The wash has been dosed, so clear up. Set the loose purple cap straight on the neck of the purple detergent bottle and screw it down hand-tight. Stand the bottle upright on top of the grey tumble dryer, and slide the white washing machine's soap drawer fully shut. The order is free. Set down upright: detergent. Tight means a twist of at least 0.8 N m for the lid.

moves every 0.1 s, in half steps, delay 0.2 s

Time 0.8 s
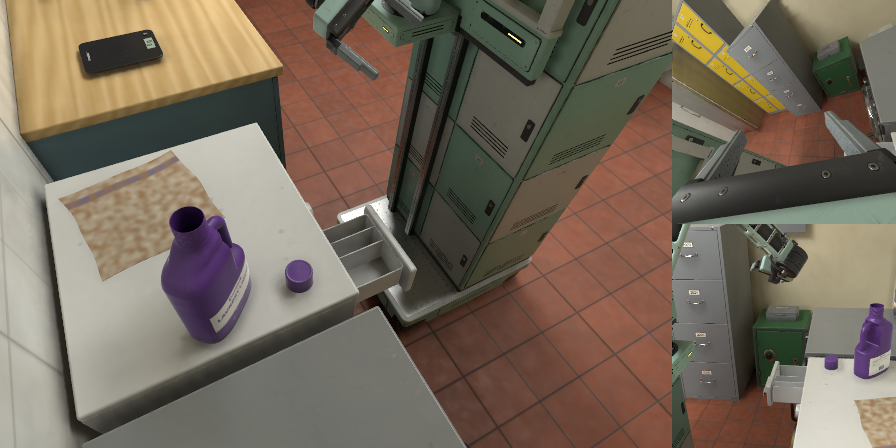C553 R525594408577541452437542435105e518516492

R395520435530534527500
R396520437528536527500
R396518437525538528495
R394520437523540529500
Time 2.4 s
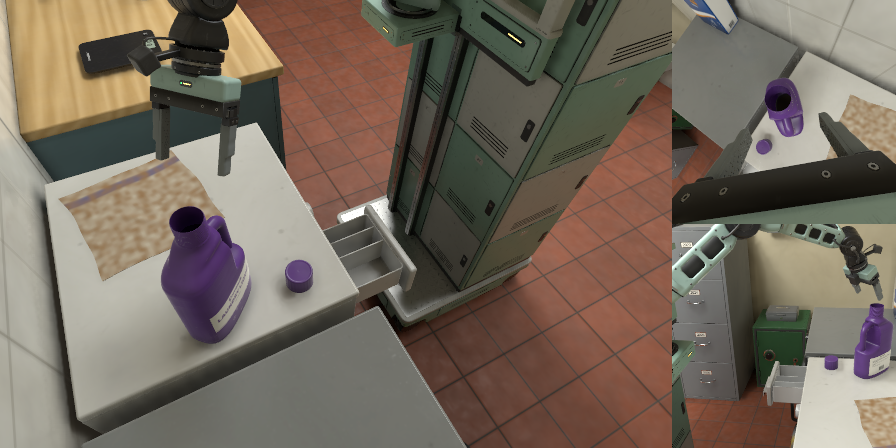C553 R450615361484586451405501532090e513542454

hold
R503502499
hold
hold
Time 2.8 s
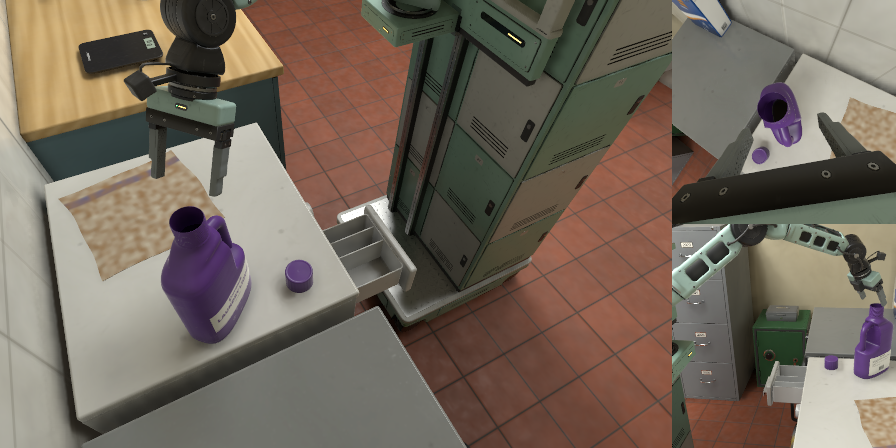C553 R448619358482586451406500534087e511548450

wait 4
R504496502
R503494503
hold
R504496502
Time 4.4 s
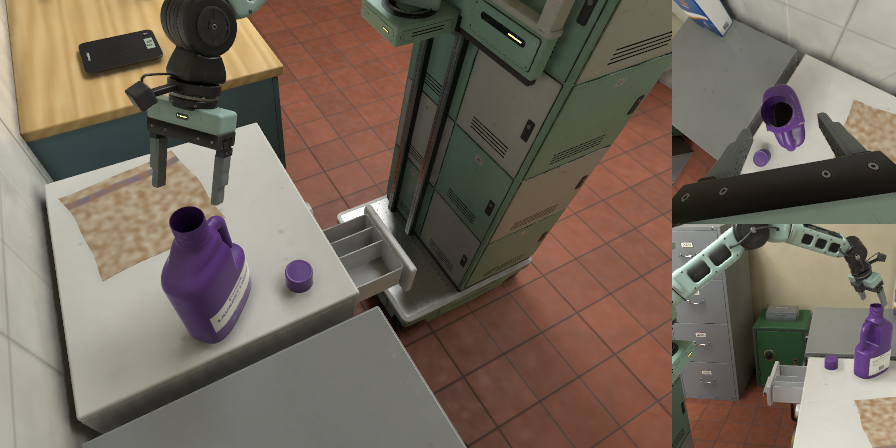C553 R448621355483586451406500533087e511550448

R499546467
R495538476499500502483
R494530482
R498520488
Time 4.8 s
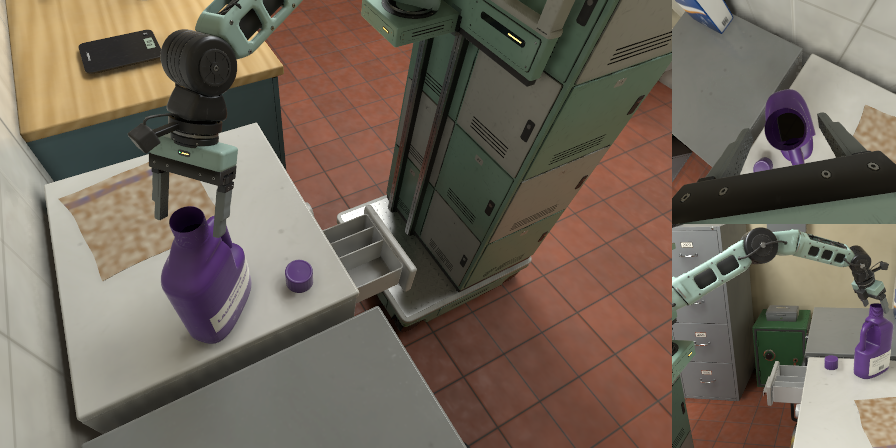C553 R449630347484586452405500532087e509562442

R500510494
hold
hold
R502496501500500500460
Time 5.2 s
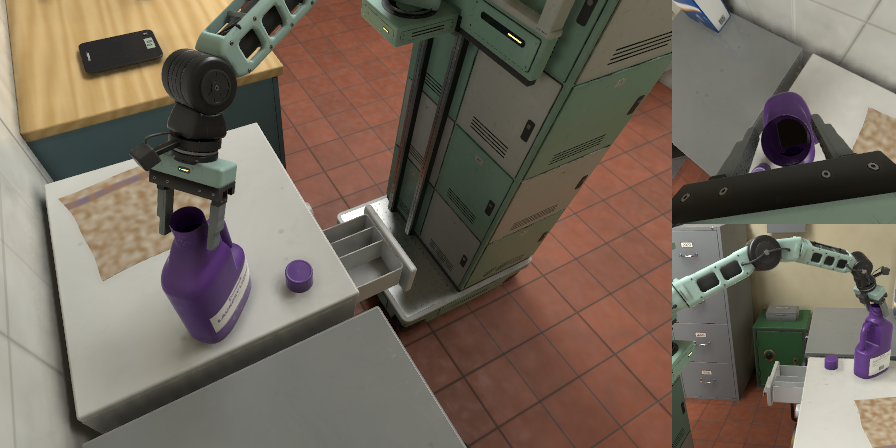C553 R448635345483586451405500532070e508567440

R502498501500500500460
R502498501500500500460
hold
hold
hold
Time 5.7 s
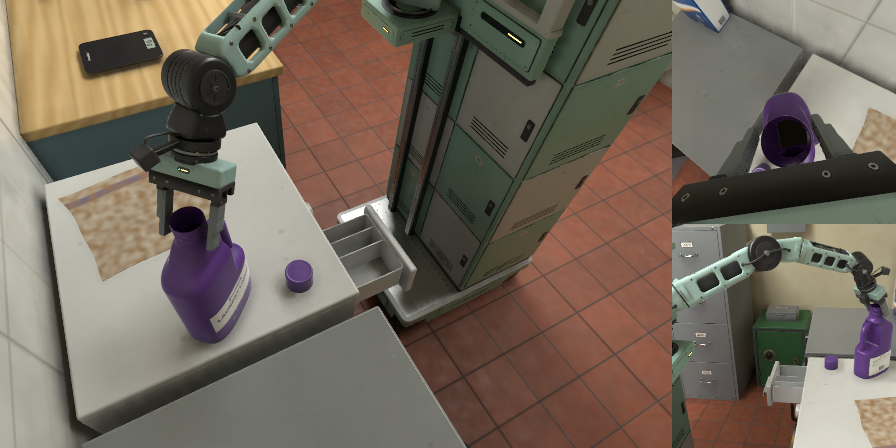C553 R448635344483586451405500532070e507567440

hold
R502498501500500500460
R502498501500500500490
R504498502500500500490
R504496502500500500490
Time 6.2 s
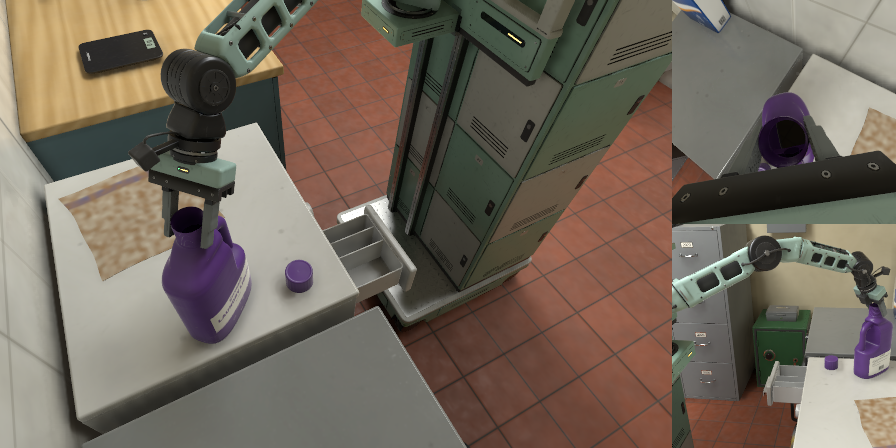C553 R448635344483586451405500532052e507567440

R504490502
R502482501
R502468501
R500454500
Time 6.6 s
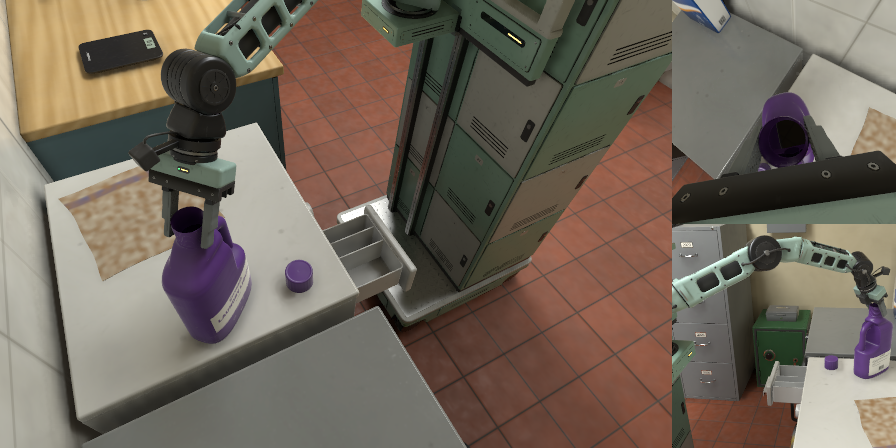C553 R448635345483586451405500532052e507567440

R501456503
R501460503
hold
R501484503
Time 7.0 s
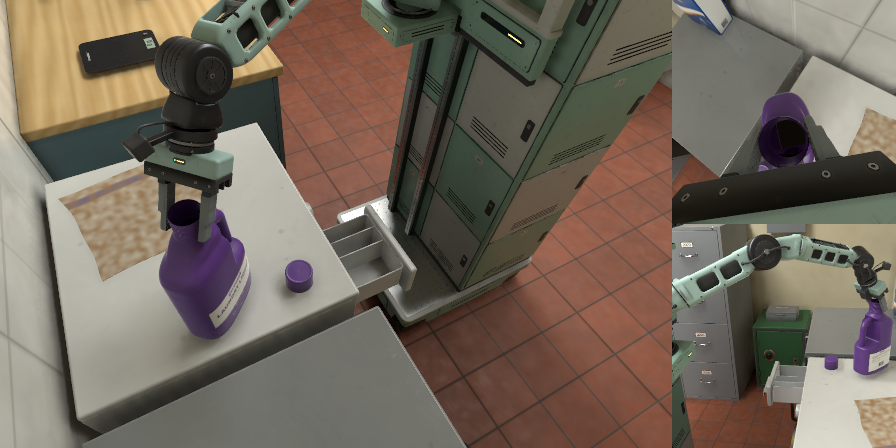C553 R448631344484586452405500532052e507566441

hold
hold
hold
R502486505
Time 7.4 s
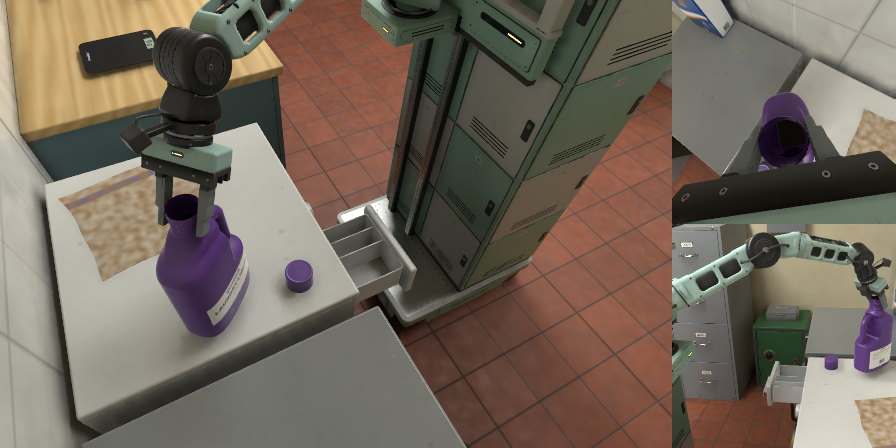C553 R447628345484586451405500532052e508565441

R502480510
R503474525
R501476544500504500500
R501482570500506500500
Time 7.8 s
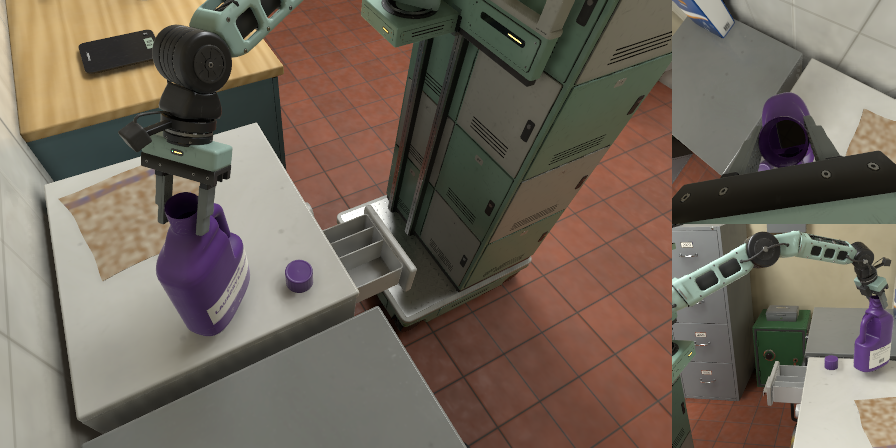C553 R448627345484586451405500532052e508564442

R503490588500508500500
R504496601501508498500
R503498607503508499500
R502502605503508499500
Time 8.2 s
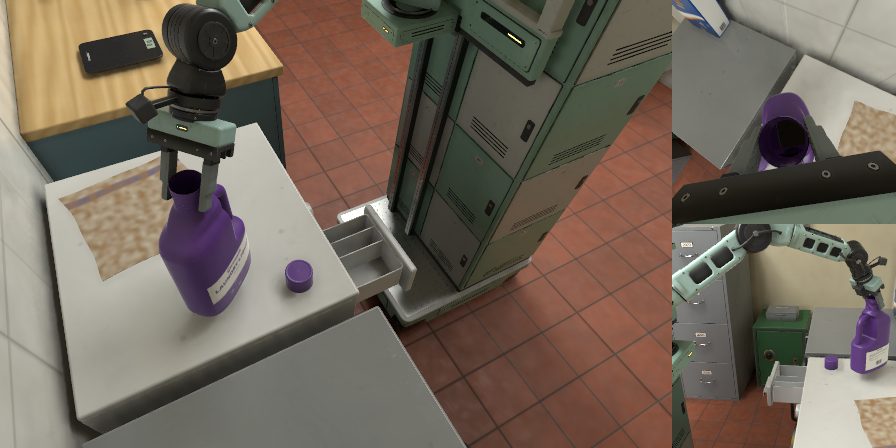C553 R447624356481585451406500535052e511551448

R504508595503508499500
R502522568
R504534543501504498500
R501536518
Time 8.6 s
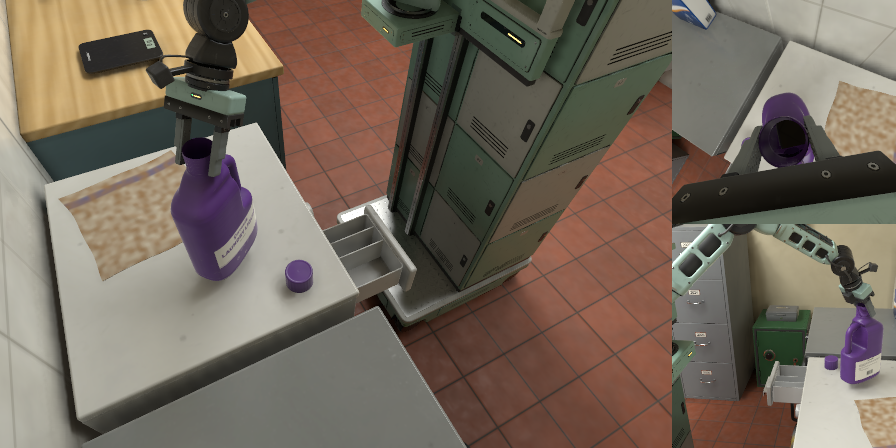C553 R448626375479585452408500540052e513538458

R503528508
R502518505
R504512502
hold
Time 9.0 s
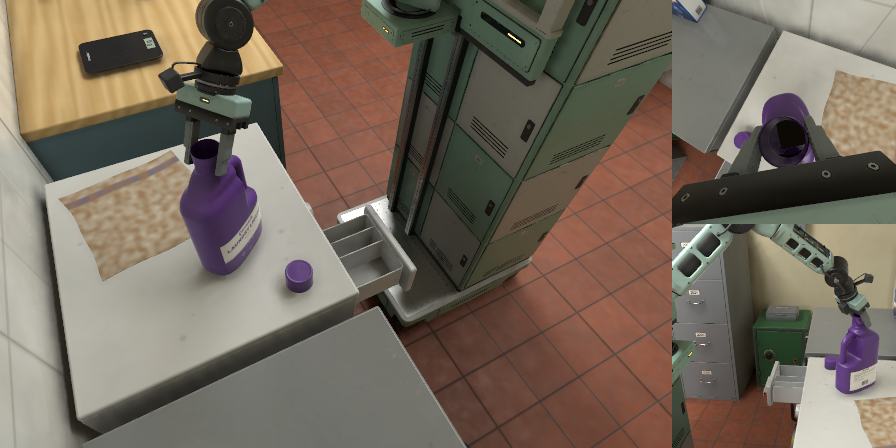C553 R448633380478585453409500542052e510537460

hold
R502506501500500500531
hold
hold
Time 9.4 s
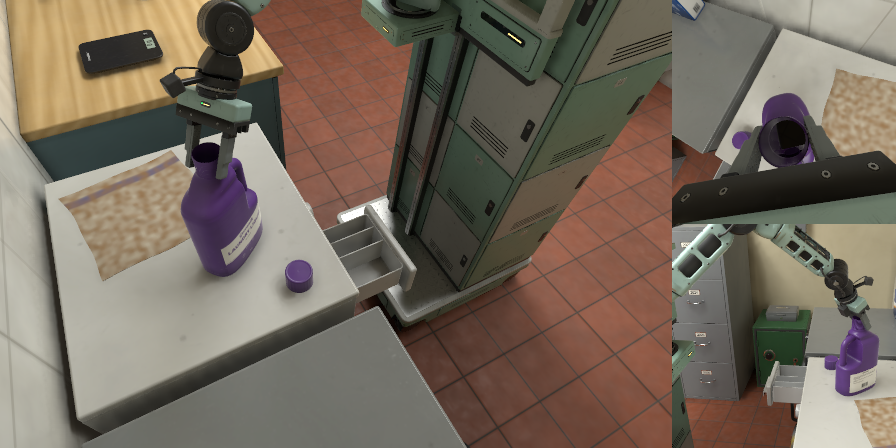C553 R448635380478585453409500542052e510538460

hold
hold
hold
R504496502
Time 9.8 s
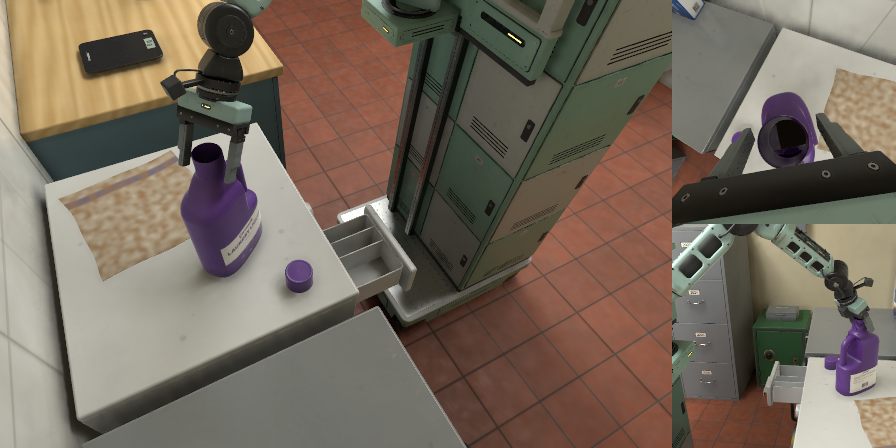C553 R448636380478585453409500542083e509538460

R504486506502498501500
R508472512502496501500
R513448521503492503500
R522430526506486507500
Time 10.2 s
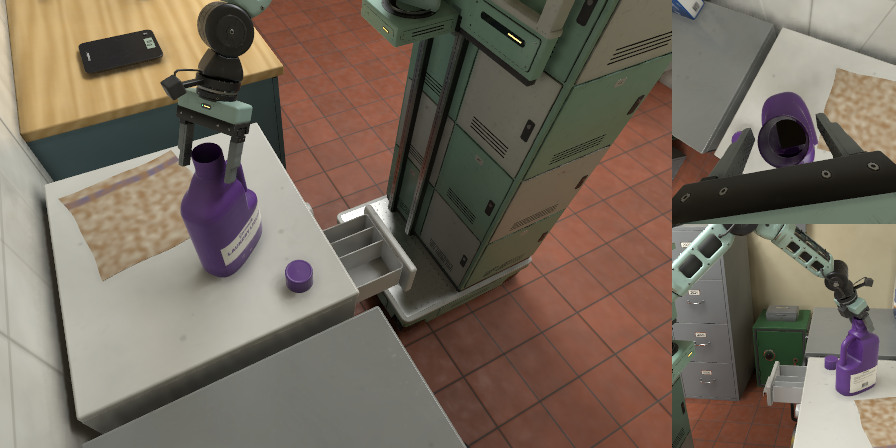C553 R448635381478586453409500542083e510538460

R534428518514470514500
R543444505522450520500
R553468487531432524500
R556486474537420526500
